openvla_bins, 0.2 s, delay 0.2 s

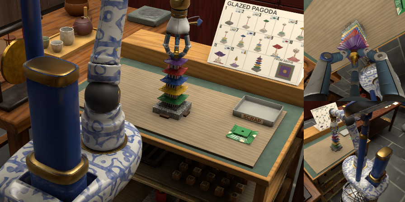R 93 -184 1747, -4 87 50, -9 49 -87, 20, tips 0 -18 146, 17 7 146, -14 10 146. Base. Camera 1777, 4 -87 -50

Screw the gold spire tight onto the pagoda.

127 128 128 128 128 128 8 128 120 132 138 131 134 121 137 134 128 128 128
